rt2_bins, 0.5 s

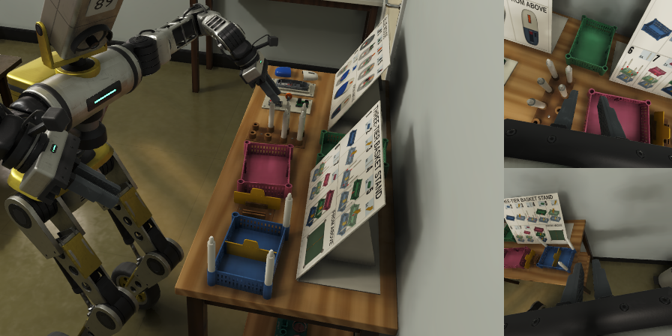R 456 -367 406, 63 43 -64, 56 -83 0, 15. L 383 391 199, 58 23 -78, 38 -93 0, 32. Base. Camera 909 -804 920, -35 72 -60, 88 47 4

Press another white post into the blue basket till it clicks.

0 128 128 128 128 128 128 221 92 194 93 128 128 139 181 128 128 128
